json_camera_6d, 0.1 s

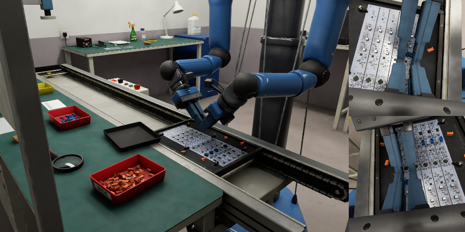R 93 13 988, 50 81 -30, -76 24 -60, 11. L 109 31 974, -41 53 74, 77 -24 60, 11. Base. Camera 1215, 0 -93 -37
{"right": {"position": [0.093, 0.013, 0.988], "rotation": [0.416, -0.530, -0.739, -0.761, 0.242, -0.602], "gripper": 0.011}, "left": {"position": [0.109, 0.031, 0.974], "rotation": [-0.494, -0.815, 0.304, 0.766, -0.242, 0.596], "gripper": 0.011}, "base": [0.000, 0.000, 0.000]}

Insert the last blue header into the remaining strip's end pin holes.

{"right": {"position": [0.093, 0.012, 0.988], "rotation": [0.416, -0.532, -0.738, -0.761, 0.241, -0.603], "gripper": 0.026}, "left": {"position": [0.109, 0.031, 0.974], "rotation": [-0.495, -0.814, 0.304, 0.765, -0.242, 0.596], "gripper": 0.000}, "base": [0.000, 0.000, 0.000]}
